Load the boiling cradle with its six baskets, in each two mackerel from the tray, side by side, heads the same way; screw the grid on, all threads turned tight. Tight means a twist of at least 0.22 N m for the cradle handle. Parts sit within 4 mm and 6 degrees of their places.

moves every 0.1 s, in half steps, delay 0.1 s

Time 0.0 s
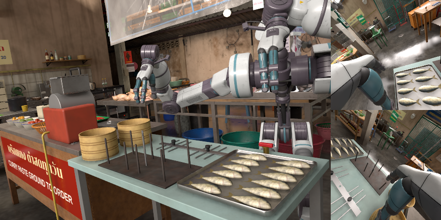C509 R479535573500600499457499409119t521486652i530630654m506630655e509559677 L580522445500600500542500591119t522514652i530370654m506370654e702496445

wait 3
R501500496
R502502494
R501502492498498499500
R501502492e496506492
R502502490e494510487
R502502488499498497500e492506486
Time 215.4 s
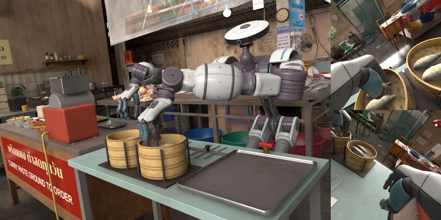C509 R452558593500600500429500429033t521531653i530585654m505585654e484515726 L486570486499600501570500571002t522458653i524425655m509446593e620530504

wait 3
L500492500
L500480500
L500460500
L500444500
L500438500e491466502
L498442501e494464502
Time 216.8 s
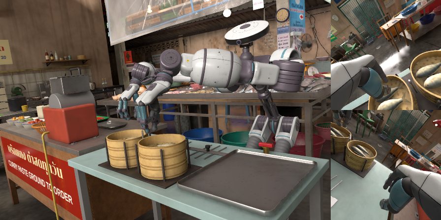C509 R452558593500600500429500429033t521531653i530585654m505585654e484515726 L486554486499600501570500571002t522458653i524425655m509446593e619522504

hold
hold
hold
L503500500499496498500t500504500i500497500
L510502500497492497500t500507500i499494500
L518502500495484494500t500510500i499491500
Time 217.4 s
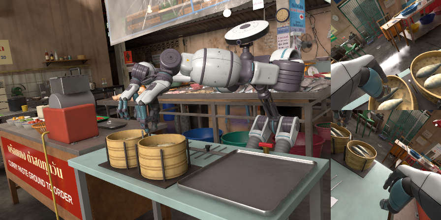C509 R452558593500600500429500429033t521531653i530585654m505585654e484515726 L486554486500600501570500572003t522459653i524425655m509446593e619522504

L527502498492476494500t500511500i499489500
L533502499491470492500t500511500i499489500
L536504496491466489500i499493500
L537504498491464489500
L536506499491464489500e488482507
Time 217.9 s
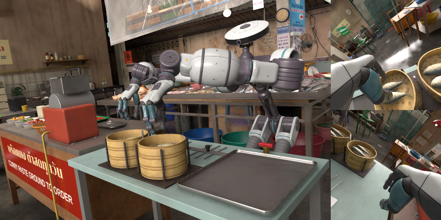C509 R452558593500600500429500429033t521531653i530585654m505585654e484515726 L493555485506600496553501585026t521474653i522410655m509446593e619520504

L534508498490466488500
L533506496493468488500
L526506497494474489500
L521508493495480491500
L518514490
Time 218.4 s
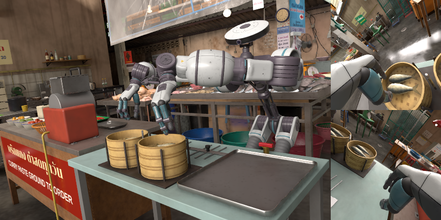C509 R452558593500600500429500429033t521531653i530585654m505585654e484514726 L502556484516598492527504596027t521475653i522409655m509446593e616517506

L521518488499496498500
L517516489
L512510493
L505506496
L502504499
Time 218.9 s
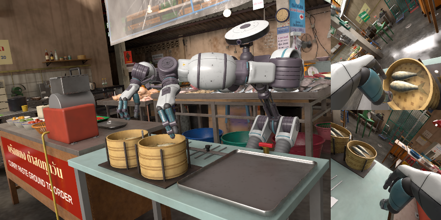C509 R452558593499600500429500429033t521531653i530585654m505585654e484514726 L506559482518598491523504597027t521475653i522409655m509446593e618519505

hold
hold
hold
L499512498
L496522498
L496532498e500510500
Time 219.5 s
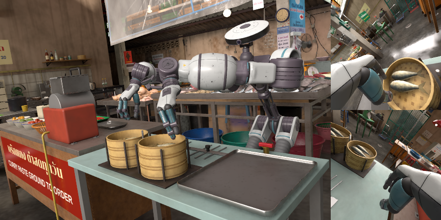C509 R452558593499600500429500429033t521531653i530585654m505585654e484514726 L507560481518598491523505597027t521475653i522409655m509446593e618520505

L497532497
L499528498
L500524500
L500518500
L500514500
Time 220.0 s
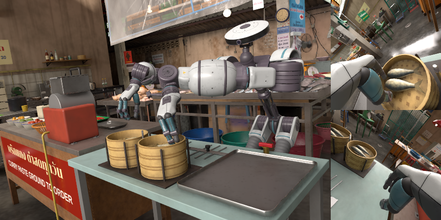C509 R452558593500600500429500429033t521531653i530585654m505585654e484514726 L506567481518598491523504597027t521475653i522409655m509446593e618523505

hold
hold
hold
L503502503
L505502506
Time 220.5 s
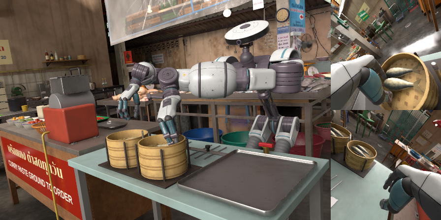C509 R452558593500600500429500429033t521531653i530585654m505585654e484514726 L506569481518598491523504597027t521475653i522409655m509446593e618524505

hold
hold
hold
hold
L500492500
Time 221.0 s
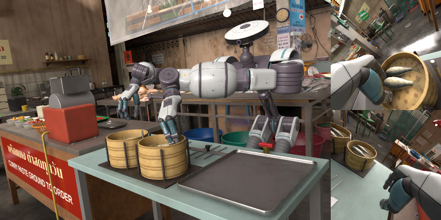C509 R452558593500600500429500429033t521531653i530585654m505585654e484515726 L507570482518598491523504597027t521475653i522409655m509446593e618524504

L499482498
L499464498
L498452501e494470502
L498446501
L500450500
